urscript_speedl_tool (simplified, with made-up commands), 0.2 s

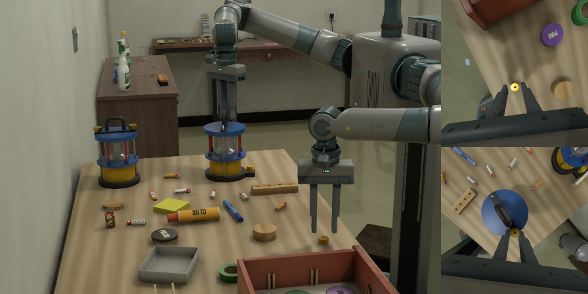R 9 502 1976, 0 100 0, -71 0 70, 24. L 234 640 1399, 0 100 0, -100 0 9, 36. Base. Camera 688, -1 30 96, 100 3 0

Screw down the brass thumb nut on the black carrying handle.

right: speedl(in_tool([0.000, -0.002, 0.000, 0.00, 0.00, 0.68]), a=5)
right: rq_move(213)
left: speedl(in_tool([0.000, 0.000, 0.000, 0.00, 0.00, 0.00]), a=5)
left: rq_move(182)
set_base([0.000, 0.000, 0.00])
